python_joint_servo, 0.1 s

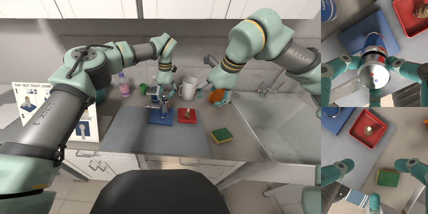R joints 102 46 -71 117 -136 133 -66, 472 -218 260, 31 0 -95, -4 -100 -1, 66, tips 0 -41 146, 35 21 146, -35 21 146. L joints 106 -1 -101 56 -105 108 -78, 580 -31 183, 1 -1 -100, -14 -99 0, 38, tips 0 27 146, 24 -14 146, -23 -12 145. Torso joints 349. Base. Head -1 42. Camera 108 -3 530, 74 -1 -67, -2 -100 0
right.servo_j([1.780, 0.803, -1.235, 2.045, -2.380, 2.320, -1.149])
right.gripper.move(0.066)
right.move_thumb(0.000, -0.041, 0.146)
right.move_index(0.035, 0.021, 0.146)
right.move_middle(-0.035, 0.021, 0.146)
left.servo_j([1.858, -0.009, -1.766, 0.981, -1.838, 1.892, -1.360])
left.gripper.move(0.038)
left.move_thumb(0.000, 0.027, 0.146)
left.move_index(0.024, -0.014, 0.146)
left.move_middle(-0.023, -0.012, 0.145)
torso.move(0.349)
base.move(0.000, 0.000, 0.000)
head.move(-0.016, 0.736)

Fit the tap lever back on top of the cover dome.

right.servo_j([1.780, 0.801, -1.237, 2.038, -2.380, 2.319, -1.153])
left.servo_j([1.838, -0.014, -1.773, 0.980, -1.841, 1.882, -1.355])
left.gripper.move(0.024)
left.move_thumb(0.000, -0.006, 0.128)
left.move_index(-0.014, 0.008, 0.120)
left.move_middle(0.013, 0.008, 0.119)
